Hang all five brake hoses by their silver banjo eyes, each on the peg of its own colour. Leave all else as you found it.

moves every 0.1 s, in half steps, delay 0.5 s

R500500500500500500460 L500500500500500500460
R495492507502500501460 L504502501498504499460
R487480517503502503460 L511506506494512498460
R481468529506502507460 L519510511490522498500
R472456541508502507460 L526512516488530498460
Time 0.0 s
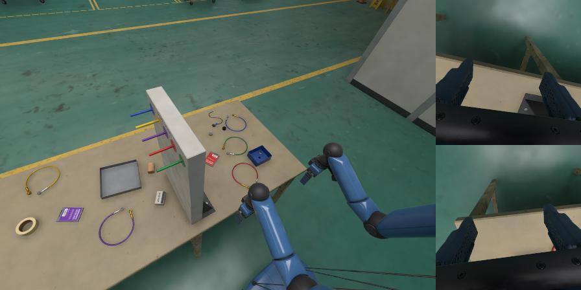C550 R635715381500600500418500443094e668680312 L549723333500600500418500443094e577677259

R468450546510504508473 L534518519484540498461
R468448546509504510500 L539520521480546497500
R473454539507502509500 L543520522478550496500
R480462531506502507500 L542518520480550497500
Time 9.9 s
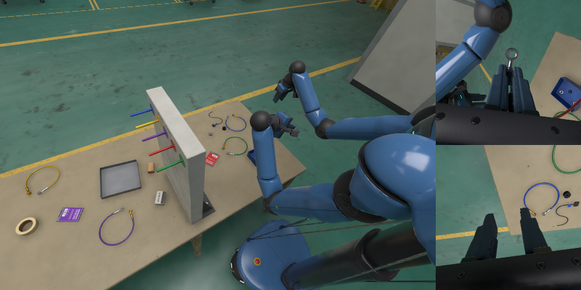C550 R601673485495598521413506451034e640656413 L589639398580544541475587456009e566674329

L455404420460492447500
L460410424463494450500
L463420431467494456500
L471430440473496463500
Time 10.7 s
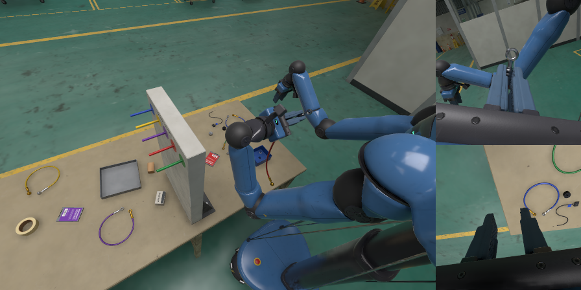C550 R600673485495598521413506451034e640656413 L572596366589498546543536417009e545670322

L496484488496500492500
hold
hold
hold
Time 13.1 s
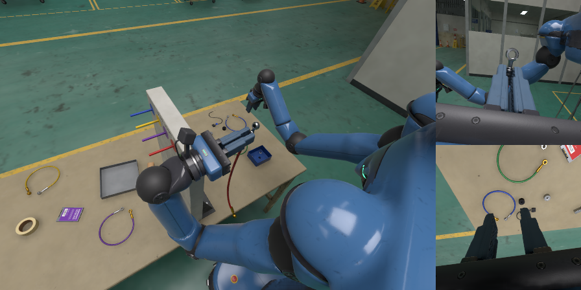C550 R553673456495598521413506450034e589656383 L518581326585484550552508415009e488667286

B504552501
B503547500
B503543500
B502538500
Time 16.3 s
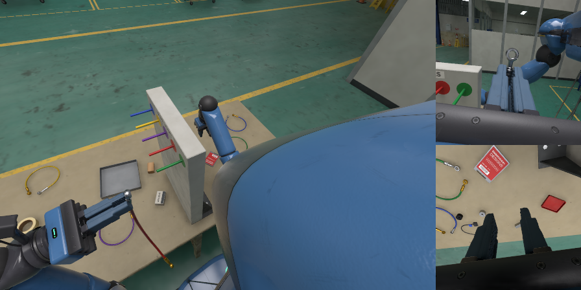C550 R496688423495598521413506450034e536671351 L462597293585484550552507415009e437683254

R500538500e500538500 L501538498e500540500
R500536500e500538500 L500538500e500538500
R500536500e500538500 L500538500e499538502
R500532500e499538502 L502532501e492534504
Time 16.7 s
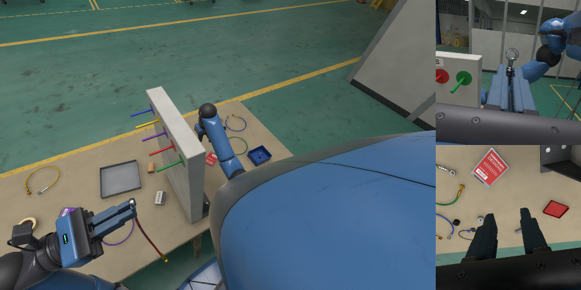C550 R496697423495598521413506450034e536680351 L462606293585484550552507415009e436692254

R501522498e497530503 L502520501e485526505
hold
L501500498
hold
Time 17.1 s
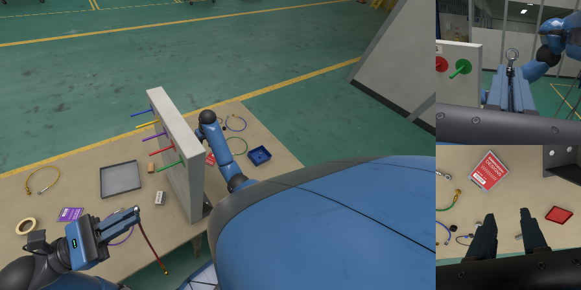C550 R496706423495598521413506450034e536689352 L462614293585484550552508415009e437701254

hold
hold
hold
L491504514501500498500
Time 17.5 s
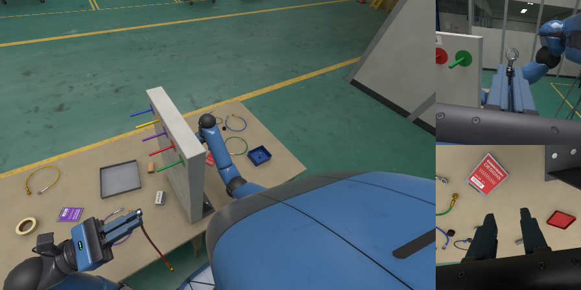C550 R496709423495598521413506450034e536692352 L462618293585484550552507415009e434704255

R500500500 L481510529501500496500
L473514545500500494500
L465518560501500492500
L455522575502500490500
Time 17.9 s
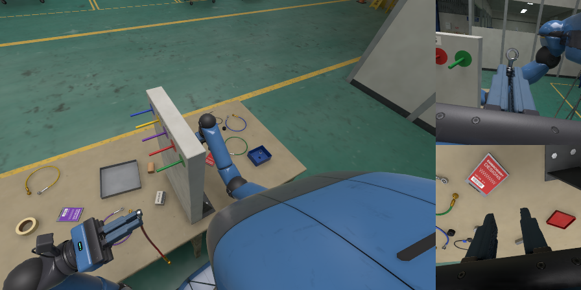C550 R496710423495598521413506450034e536692352 L462618293585484550552508415009e435704255

L449528586502500490500
L448530590500500489500
L450528588500500487500
L457524578502500490500
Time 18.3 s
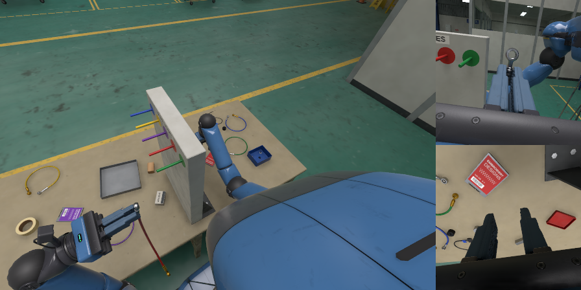C550 R496710423495598521413506450034e536692352 L457620301584480550552506415009e438705258

L463520565501498492500
L473516550500498494500
L480512537500498494500
L487506523
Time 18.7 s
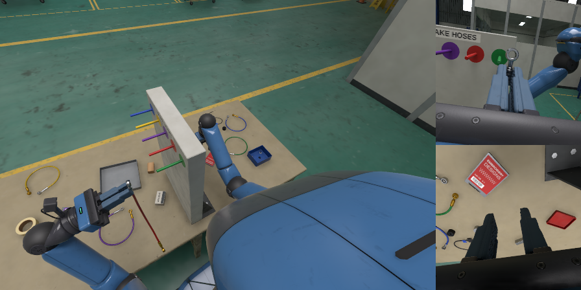C550 R496710423495598521413507450034e536692352 L446626319583472548551503414009e440704264

L493502512501500498500
L496500505
hold
hold
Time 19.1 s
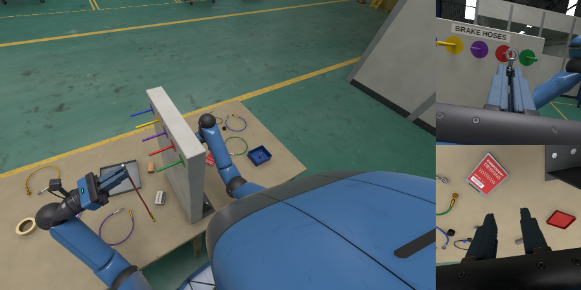C550 R496710423495598521413506450034e536692352 L439631333581467548551500414009e440702268

hold
hold
hold
L501498498
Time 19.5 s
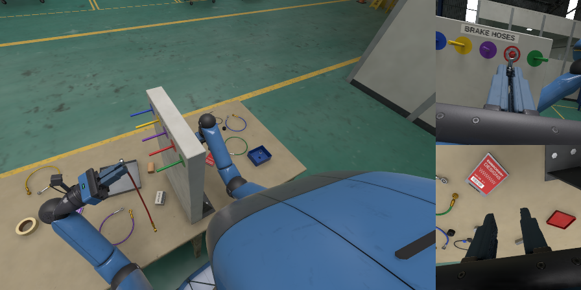C550 R496710423495598521413506450034e536692352 L437632336581466548551500414009e439702269

hold
hold
hold
hold
